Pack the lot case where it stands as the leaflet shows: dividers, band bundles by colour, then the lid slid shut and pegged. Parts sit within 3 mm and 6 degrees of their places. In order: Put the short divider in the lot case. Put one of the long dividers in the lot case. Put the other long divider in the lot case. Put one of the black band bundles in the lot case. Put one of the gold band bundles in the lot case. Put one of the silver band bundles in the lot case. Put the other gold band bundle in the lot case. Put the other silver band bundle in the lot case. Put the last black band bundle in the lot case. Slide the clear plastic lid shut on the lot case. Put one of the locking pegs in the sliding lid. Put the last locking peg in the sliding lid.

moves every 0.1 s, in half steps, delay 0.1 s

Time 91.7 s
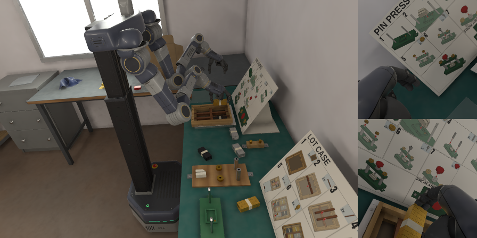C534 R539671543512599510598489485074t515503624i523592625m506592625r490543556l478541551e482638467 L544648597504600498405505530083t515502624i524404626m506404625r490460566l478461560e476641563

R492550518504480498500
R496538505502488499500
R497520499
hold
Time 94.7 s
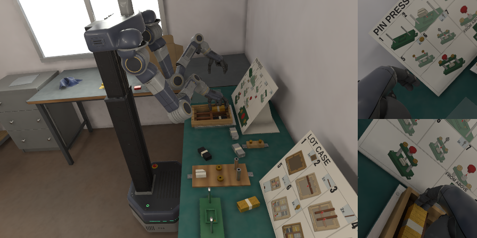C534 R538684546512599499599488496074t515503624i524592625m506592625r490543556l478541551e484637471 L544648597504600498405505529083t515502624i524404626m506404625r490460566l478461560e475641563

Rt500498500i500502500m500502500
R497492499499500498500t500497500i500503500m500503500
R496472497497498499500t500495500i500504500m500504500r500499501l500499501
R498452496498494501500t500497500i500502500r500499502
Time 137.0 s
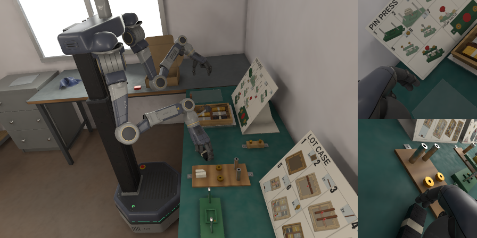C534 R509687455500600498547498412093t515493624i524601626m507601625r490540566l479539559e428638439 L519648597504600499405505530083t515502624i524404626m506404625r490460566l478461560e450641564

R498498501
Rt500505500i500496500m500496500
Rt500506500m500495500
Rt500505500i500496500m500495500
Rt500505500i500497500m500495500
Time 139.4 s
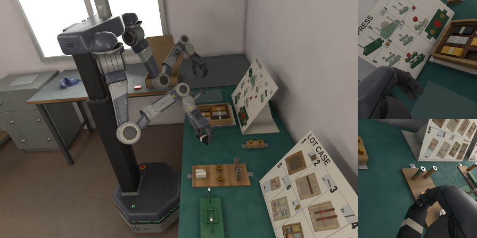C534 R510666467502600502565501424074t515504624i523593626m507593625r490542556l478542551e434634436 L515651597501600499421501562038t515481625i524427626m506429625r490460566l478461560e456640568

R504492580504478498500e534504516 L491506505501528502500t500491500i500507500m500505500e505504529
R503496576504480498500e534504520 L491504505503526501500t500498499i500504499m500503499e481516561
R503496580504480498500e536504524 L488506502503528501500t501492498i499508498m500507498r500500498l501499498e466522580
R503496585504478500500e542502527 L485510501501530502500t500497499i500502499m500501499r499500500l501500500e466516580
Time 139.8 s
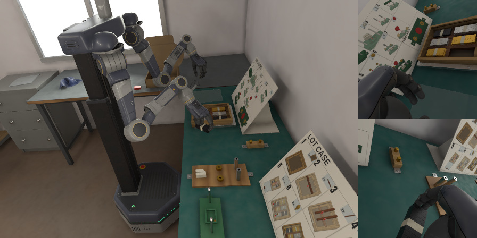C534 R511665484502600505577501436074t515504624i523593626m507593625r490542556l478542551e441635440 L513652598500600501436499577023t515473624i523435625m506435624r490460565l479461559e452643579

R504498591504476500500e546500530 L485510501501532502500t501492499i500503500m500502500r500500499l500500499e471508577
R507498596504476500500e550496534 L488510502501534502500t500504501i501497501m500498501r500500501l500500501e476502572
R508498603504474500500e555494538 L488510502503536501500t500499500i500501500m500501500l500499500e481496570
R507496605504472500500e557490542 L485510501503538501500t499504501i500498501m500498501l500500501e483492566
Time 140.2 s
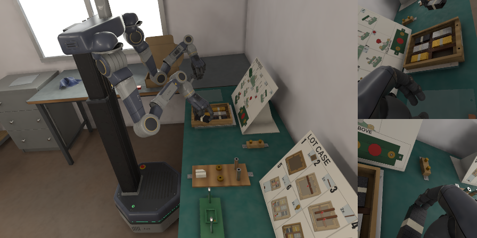C534 R512666506500600508587503451074t515504624i523593626m507593625r490542556l478542551e452635448 L511654599499600503458497591020t515471624i524435625m506436625r490460566l479461559e447643595

R504496607504472500500e556488545 L485510501503538501500e486488562
R505496606506472499500e555484547 L485510501503538501500e491484559
R505500606506472499500e552482549 L485510501503538501500e494484556
R507504605504472500500e548480551 L483510502503538501500e495482550
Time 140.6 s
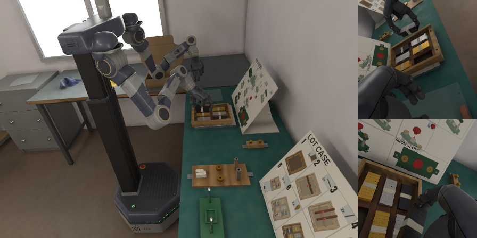C534 R513666530498599511596505471074t515504624i523593626m507593625r490542556l478542551e464631459 L508657599500600505486495599023t515472624i524434626m506434625r490460566l478461560e444640608

R506520595505470502500e533486544 L485510501503538501500e498480547
R505544572505468502500e512496526 L485508501504536500500e501478543
R503556544504474500500e498504508 L484508500504536500500e501478540
R500550516504484500500e492506498 L486508499502538499500e504478537
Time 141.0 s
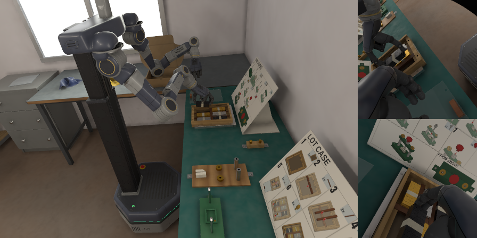C534 R514675547494599512599507493074t515504624i523593626m507593625r490542556l478542551e468630466 L505659600501600508514492599023t515472624i524434626m506434625r490460566l478461560e443636617

R498532501504492500500 L486508499502538499500e507476537
R498512496 L487510500504538498500e506472540
L487510500504538498500e507466542
L487510500504538498500e509464543
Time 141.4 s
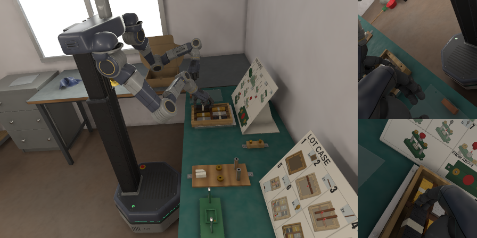C534 R514679547493599514600507496074t515504624i523593626m507593625r490542556l478542551e467631465 L503662601505599509542489590023t515472624i524434626m506434625r490460566l478461560e443630626

L487510500504538498500e511462542
L488510499502538499500e512458539
L488510499502536499500e516456537
L489512501503536496500e516454534
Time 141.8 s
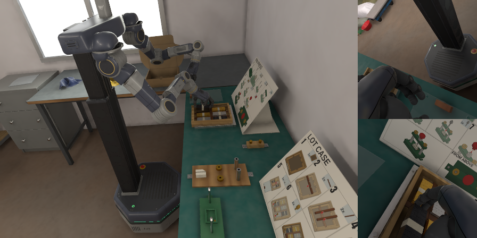C534 R514679547493599514600507496074t515504624i523593626m507593625r490542556l478542551e467631465 L501665601509599510566487574023t515472624i524434626m506434625r490460566l478461560e445622635

L491512500503538496500e520452532
L490512499501538497500e524448528
L490512499502538499500e527448524
L491512500501538497500e526454518
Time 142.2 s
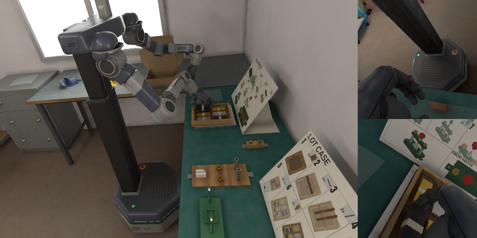C534 R514679547493599514600507496074t515504624i523593626m507593625r490542556l478542551e467631465 L499668601513599508584484552023t515472624i524434626m506434625r490460566l478461560e450611641

L491512500501538497500e521472509
L491512500501538497500e514486501
L494512501502538495500e512492498
Rt502521499i500490500m499488499 L496512500500538496500e512492498
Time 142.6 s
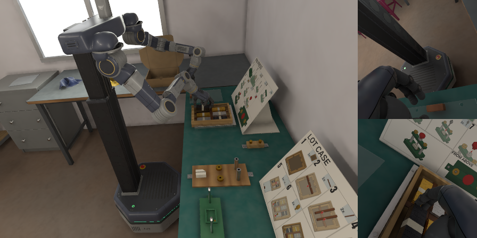C534 R514679547493599514600507496074t515504624i523593626m507593625r490542556l478542551e467631465 L498671602518598504595482525023t515472624i524434626m506434625r490460566l478461560e453606643

L495514498501536497500
L495514498501534497500
L496514500501528497500
L496516500501520497500
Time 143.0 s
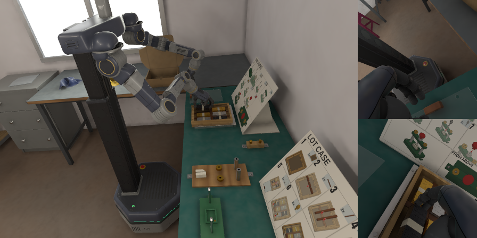C534 R514679547493599514600507496074t515504624i524593625m506593625r490542556l478542551e467631465 L498674602520598500598480501023t515472624i524434626m506434625r490460566l478461560e454605642

L495514498502510499500
hold
L499500498500500500500
hold
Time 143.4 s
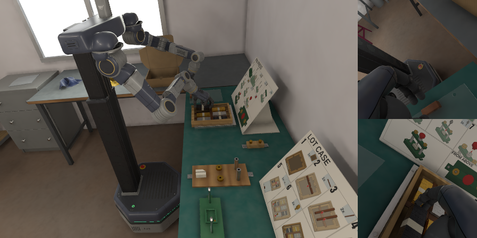C534 R514679547493599514600507496074t515504624i524593625m506593625r490542556l478542551e467631465 L497676602521598499598479496023t515472624i524434626m506434625r490460566l478461560e455606642

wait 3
R498498496
hold
R498496496
hold
hold
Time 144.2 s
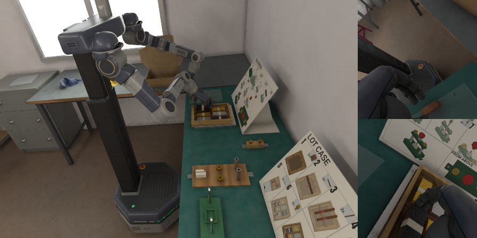C534 R514679547493599514600507496074t515504624i524593625m506593625r490542556l478542551e467631465 L497676602521598499598479496023t515472624i524434626m506434625r490460566l478461560e455606642

R496506497 L496526497
R495514496499498498500t500521499i500490501 L495552496
R496512493 L498554496
R501502493 L499544498
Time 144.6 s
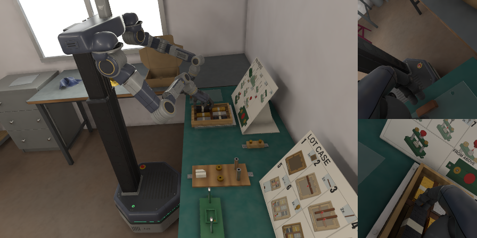C534 R514682546494599513600507497074t515504624i524593626m506593625r490542556l478542551e466632465 L497685601520598499598480496023t515472624i524434626m506434625r490460566l478461560e455609640

R500500496494500501500 L497524499
R498502501487500500500 L496506497
R500504504487498500500
R503504505486498499500 Li500500499
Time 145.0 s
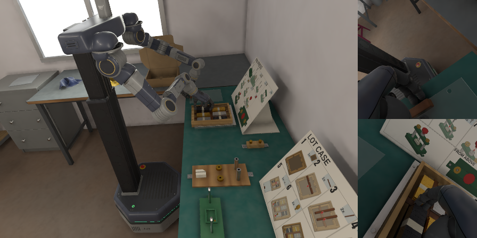C534 R514683546493600506600507497074t515504624i524593626m506593625r490542556l478542551e468630468 L497688601521598499598479496023t515472624i523434626m506434625r490460566l478461560e455611639

R500504504489500492500
R495504503493500488500
R493502499
R495500498498500496500
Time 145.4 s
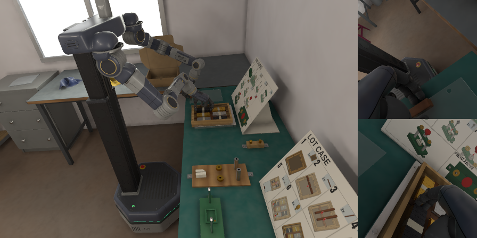C534 R514684547499600500600501497074t515504624i524593626m506593625r490542556l478542551e469630470 L497688601521598499598479496023t515473624i524434625m506434625r490460566l478461560e455611639

hold
hold
R499498498t500516500i499492501m500491500 L499500498t500495500i500503501m500504500
Rt500505500i500497500m500497500 L499502498m500505500
Rt500499500i500501500m500501500 Lt500495500i500505500m500505500
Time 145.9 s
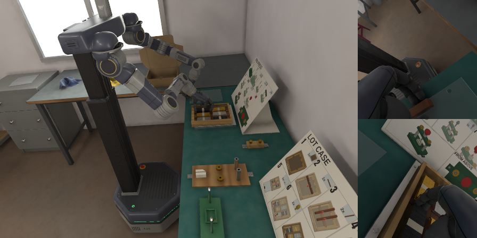C534 R514685547499600499600501497074t515504624i524593626m506593625r490542556l478542551e469630471 L497689601521598499598479496019t515470624i524436626m506436626r490460566l478461560e455611639

Rt500498500i500502500m500502500 Lt500495500i500506500m500505500
Rt500498500i500504500m500503500 Lt500495500i500506500m500505500
Rt500498500i500503500m500503500 Lt500499500i500502500m500501500
Ri500499500m500501500 Lt501491497i499504498m500504498r500500499l501500499
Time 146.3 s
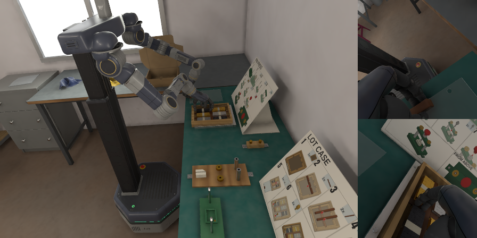C534 R514684547500600500600500497080t515501624i524596626m506596625r490542556l478542551e469630471 L497689601520598499598480496012t515468625i524441626m506440626r490460566l478461560e455611639

Rt500498500 Lt501489496r500500497l501499498
Lt501486496i499506498m500507497l501500497
Rt500498500 Lt501486496i499507498r500500497
Rt500497500 Lt501485496m499508497l500500498
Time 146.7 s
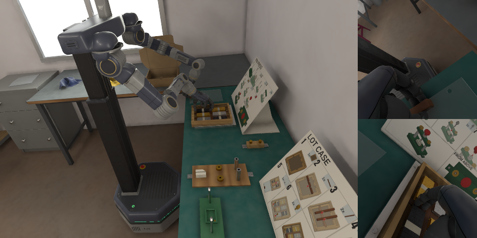C534 R515684547499600500600501497079t515501625i524595626m506596625r490542556l478542551e469630471 L497689601520598499598480496011t515467625i524441625m506440625r490460562l479461556e455611639

Lt501484495i499507498m499509497r500499498l500499498
Lt502483495i499508498r500499498
Lt502482494i499508497m500510496r500499498l500499498
Lt502480493i499509497r500499498
Rt501496499
Lt502478492i498509497m499511496r500499499l500500499
hold
Rm499501499 Lt502476491i497510496m499512495r500500499
Lt503475490i498511496r500500498l500499499
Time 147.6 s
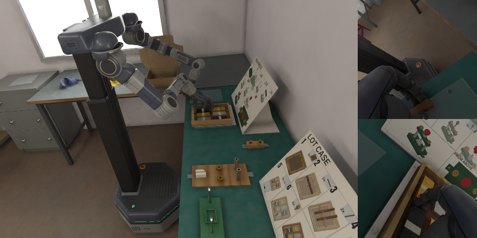C534 R515684547499600500600501497079t515501624i524595626m506595625r490542556l478542551e469630471 L497689601520598499598480496010t515467625i523442625m506441626r490458558l478459553e455611639

R497496499t500495499 L499496498t503474489m499513494
R497476499 L497478499t503473489i498512496
R496450497e515488494 L497452499t503472488i497512495m499514493r499499499l501500499e501478515
R497426486502496499500t500497500m501500501r500500501e517482482 L493424495e502468520
R499416469501492497500t500500501i500501500r500497503l500499501e513482466 L487408484501498497500e502464520
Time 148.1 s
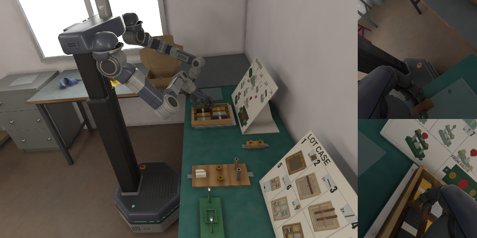C534 R514677547499600500600501498084t515496624i524595626m505596624r490542556l478542551e471628469 L497682601520598499598480496010t515466625i523442626m506441626r490457557l478459552e455607641

R499424444499490498500t500502501r500498506l501498505e500488445 L471416463501496497500e508456519
R498442421499490498500r500499504l501497505e484494429 L452438444502496499500e510468510
R500458407499492498500r500500503l501499505e470498419 L439466429502496499500e507498496
R498470403500492500500r500500502l500499504e459500415 L435488422e508520486
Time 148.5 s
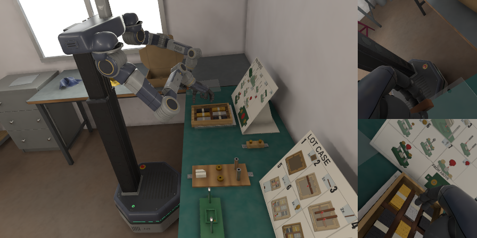C534 R515662534501600500600499505083t515497625i524596626m506596625r490540561l479539556e468626454 L490666593521598501598479499009t515466624i523442625m506441626r489457557l478459552e456601643

R499474402500490500500r500500502l500500503e452496417 L432498421499496498500
R499474402499490498500r500500502e447490419 L432498421
R499474402499492498500r500500502e444486421 L431498419502498499500
R499474402499492498500r500500502e441480425 L432500421502498499500
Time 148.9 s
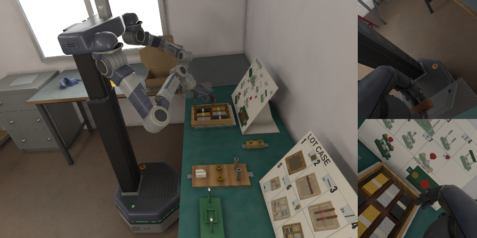C534 R515657512503600500599497512083t515497625i524596626m506596625r490540564l478539559e456625436 L476666575522598501598478501009t515466624i523442625m506441626r489457557l478459552e460608637

R500474400499492498500r500500502e437476430 L432500421499496498500
R499476402500492500500e435472435 L432498421499496498500
R498476408502492499500e437470443 L430498422
R500476416501492497500e442468452 L433498423499496498500
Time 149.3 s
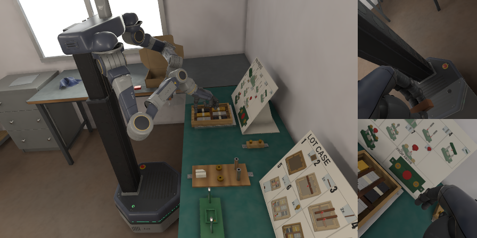C534 R516651491503600501598496518083t515498625i524596626m506596625r490540566l479539559e442619421 L461666558522597503597478503009t515466624i523442625m506441626r489457557l478459552e467617625

R500482432 L433498423499496498500
R499488453500496500500 L434502424
R498494476 L440516432502496499500
R499496494 L451530447
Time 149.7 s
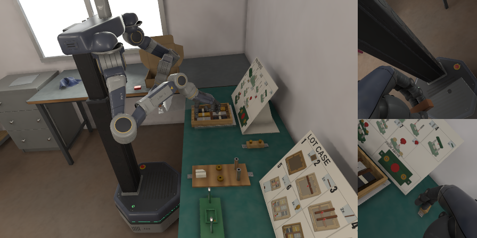C534 R516648478504600501597495522083t515498625i524596626m506596625r490540566l479539559e434615416 L447667540523597504597477505009t514466624i523442625m506441626r489457557l478459552e472625607

L469536469499498498500
L487534489
L495522498
hold
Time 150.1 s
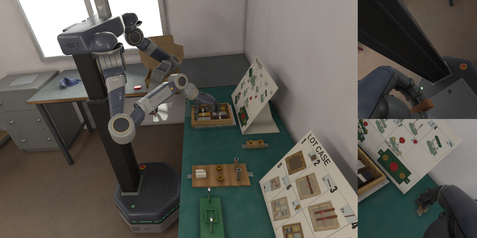C534 R516648478504600501597496522083t515498625i524596626m506596625r490540566l479539559e435615416 L442674534523597505597477506009t514466624i523442625m506441626r489457557l478459552e470628603

Lt504472488m499515492r500500499l500500499
hold
L499498503499500498500
hold
